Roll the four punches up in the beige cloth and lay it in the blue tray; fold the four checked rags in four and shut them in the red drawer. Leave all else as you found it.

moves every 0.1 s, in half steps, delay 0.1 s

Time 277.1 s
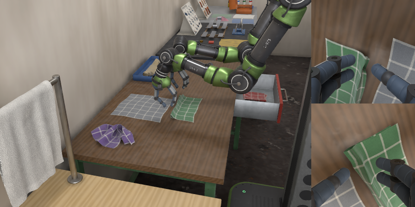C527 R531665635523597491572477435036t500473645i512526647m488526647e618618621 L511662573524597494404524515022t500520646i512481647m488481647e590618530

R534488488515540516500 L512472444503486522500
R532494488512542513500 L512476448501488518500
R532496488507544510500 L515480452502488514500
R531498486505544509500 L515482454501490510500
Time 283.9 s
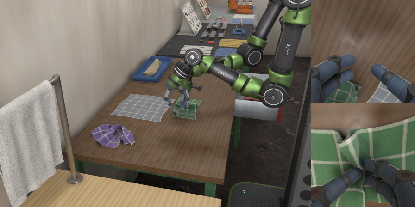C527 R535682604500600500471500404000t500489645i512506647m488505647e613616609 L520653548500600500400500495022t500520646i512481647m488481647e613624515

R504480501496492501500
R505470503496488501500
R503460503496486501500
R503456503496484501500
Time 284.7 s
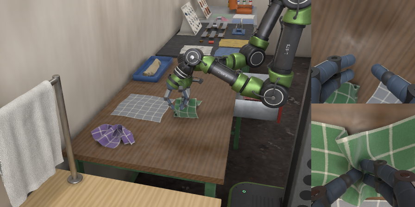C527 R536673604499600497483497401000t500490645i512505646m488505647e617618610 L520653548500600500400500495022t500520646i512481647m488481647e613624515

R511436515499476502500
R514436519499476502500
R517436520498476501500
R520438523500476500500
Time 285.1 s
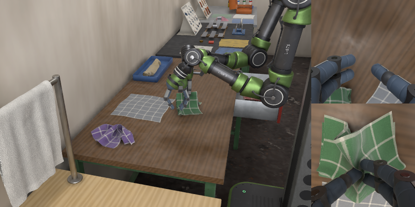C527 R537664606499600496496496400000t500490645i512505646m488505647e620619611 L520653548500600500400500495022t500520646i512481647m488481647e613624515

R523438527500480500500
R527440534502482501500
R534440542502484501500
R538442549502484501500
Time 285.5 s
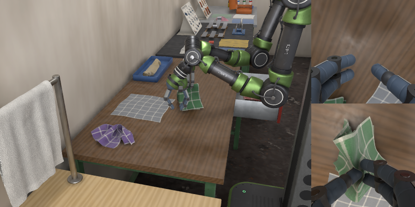C527 R540655610499600495507495400000t500490645i512505646m488505647e623620613 L520653548500600500400500495022t500520646i512481647m488481647e613624515

R546450555502484499500
R549458558502486499500
R552470562
R555480563502496499500
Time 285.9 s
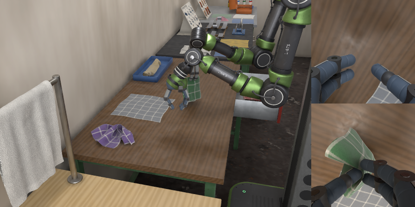C527 R546646619499600496516497401000t500490645i512505646m488505647e630622616 L520653548500600500400500495022t500520646i512481647m488481647e613624515

R559488566502502499500
R565492570502506499500
R571494575504508499500
R576496577504508499500
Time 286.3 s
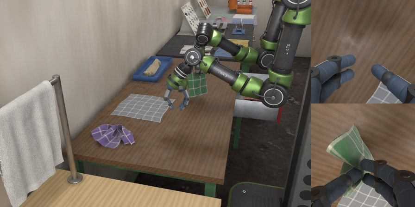C527 R554644628499600497516497401000t500490645i512505646m488505647e636623617 L520653548500600500400500495022t500520646i512481647m488481647e613624515

R581496580504508499500
R584496583502510499500
R586496585502510499500
R588496584502510499500
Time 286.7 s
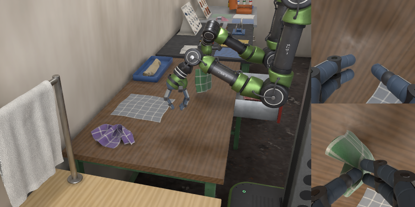C527 R565644640499600498512498401000t500490645i512505646m488505647e646624619 L520653548500600500400500495022t500520646i512481647m488481647e613624515

R592498583504510499500
R593498580504510499500
R593498579504510499500
R592498577504510499500
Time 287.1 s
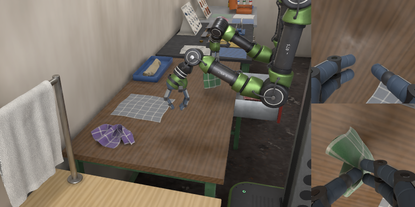C527 R580643655500600499506499400000t500490645i512505646m488505647e658624616 L520653548500600500400500495022t500520646i512481647m488481647e613624515

R592498575504510499500
R593498572502510499500
R596500569502510499500
R600500568502512499500
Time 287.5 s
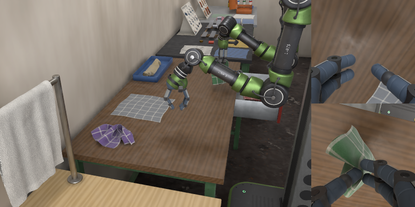C527 R592643665500600499501500400000t500490645i512505646m488505647e663623612 L520653548500600500400500495022t500520646i512481647m488481647e613624515

R604502569502512499500
R608502568502514499500
R610502567502514499500
R611504565501514498500
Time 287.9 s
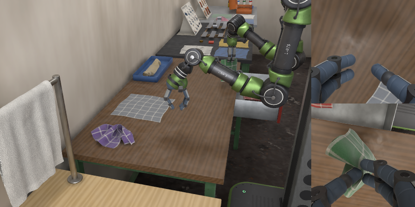C527 R607644675499600499495499400000t500490645i512505646m488505647e665622605 L520653548500600500400500495022t500520646i512481647m488481647e612624515

R611504565501512498500
R611504563501512498500
R610506559502512499500
R605506556502512499500
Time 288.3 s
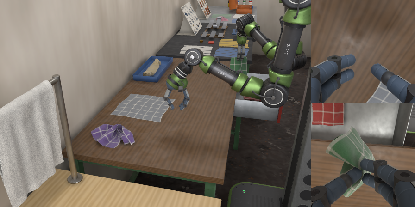C527 R624644685500600499489499401000t500490645i512505646m488505647e661621599 L520653548500600500400500495022t500520646i512481647m488481647e612624515

R600508553502512499500
R594508549502514499500
R588508542502514499500
R581512538501512498500
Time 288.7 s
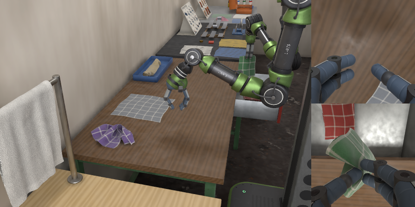C527 R639646694500600500482499402000t500490645i512505646m488505647e655622599 L520653548500600500400500495022t500520646i512481647m488481647e612624515

R572516532501510498500
R566524530501508498500
R562540525500508500500
R558552524
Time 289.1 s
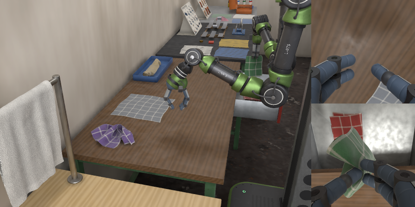C527 R652649700500600500476500403000t500490645i512505646m488505647e651623603 L520653548500600500400500495022t500520646i512481647m488481647e612624515

R553566522500506500500
R548572519502506499500
R538576514502506499500
R525574507
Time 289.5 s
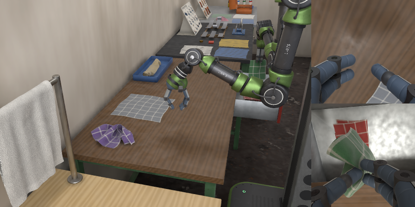C527 R658657703500600499473499404000t500490645i512505646m488505647e649623603 L520653548500600500400500495022t500520646i512481647m488481647e612624515

R515570502
R508566498
R502564493
R499562490
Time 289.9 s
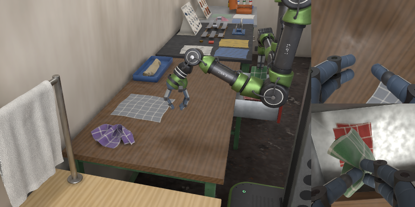C527 R661668704500600500472500404000t500490645i512505646m488505647e649623602 L520653548500600500400500495022t500520646i512481647m488481647e612624515

R497562484
R496558480
R496550480
R497538482
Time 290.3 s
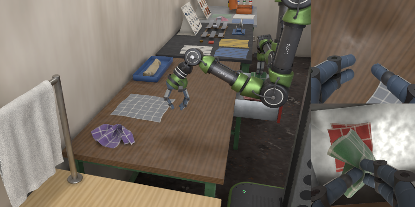C527 R661679702500600500471500404000t500490645i512505646m488505647e649622599 L520653548500600500400500495022t500520646i512481647m488481647e612624515

R498524486
hold
hold
hold
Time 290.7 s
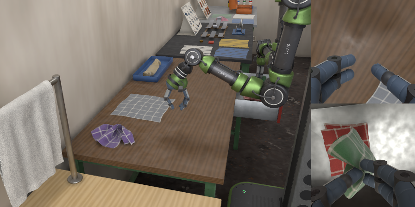C527 R660683701500600500471500404000t500490645i512505646m488505647e649622598 L520653548500600500400500495022t500520646i512481647m488481647e612624515

hold
hold
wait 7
R502500499 L501494498
Re501488504 L501486498e502488499
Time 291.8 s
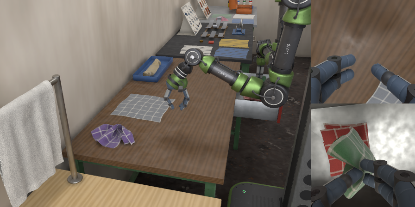C527 R660683700500600500471500404000t500490645i512505646m488505647e649622598 L520653548500600500400500495022t500520646i512481647m488481647e612624515

Re501478504 L502476499e502478499
R502500499e501466504 L502468499e502466499
Re502460506 L502460499e502458499
Re502454506 L502452499e502452499
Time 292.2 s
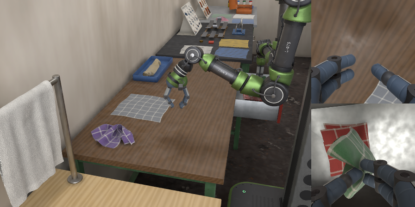C527 R660683700500600500471500404000t500490645i512505646m488505647e649619598 L520651548500600500400500495022t500520646i512481647m488481647e612621515

R502500499500502500500e500448508 L502446499e502446499
Re501446510 L502444499e502444499
Re501446510 L501444498e502444499
Re501448510 L501446498e502446499
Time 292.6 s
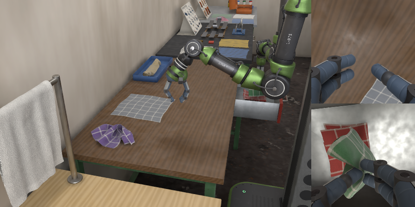C527 R660683701500600500471500404000t500490645i512505646m488505647e649612599 L520643548500600500400500495022t500520646i512481647m488481647e612614515

Re501452510 L501450498e502450499
Re501458510 L502456499e502456499
R501498498e500466508 L504464499e502464499
R501498498e501476504 L504474499e502474499
